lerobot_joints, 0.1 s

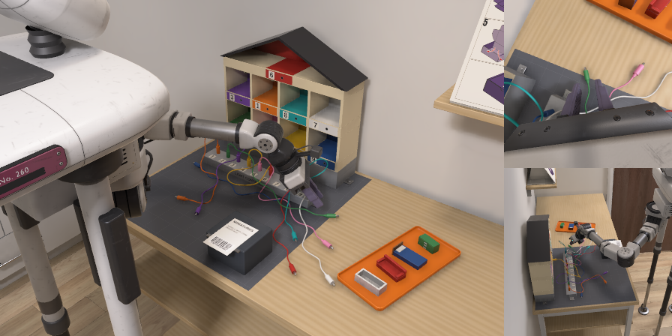R joints -54 85 95 118 103 53 -11, 739 -146 63, 33 -48 -81, -82 -57 0, 26. Torso joints 613. Base. Camera -218 -740 865, 64 55 -53, 64 -77 -2
{"j1.pos": -54.2, "j2.pos": 84.7, "j3.pos": 94.5, "j4.pos": 118.2, "j5.pos": 103.0, "j6.pos": 53.3, "j7.pos": -11.0, "grip.pos": 24, "t1.pos": 613.2, "forward.pos": 0.0, "left.pos": 0.0, "turn_left.pos": 0.0}

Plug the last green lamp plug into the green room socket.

{"j1.pos": -53.4, "j2.pos": 79.7, "j3.pos": 97.6, "j4.pos": 116.1, "j5.pos": 110.2, "j6.pos": 47.6, "j7.pos": -11.5, "grip.pos": 24, "t1.pos": 613.2, "forward.pos": 0.1, "left.pos": 0.0, "turn_left.pos": 0.0}
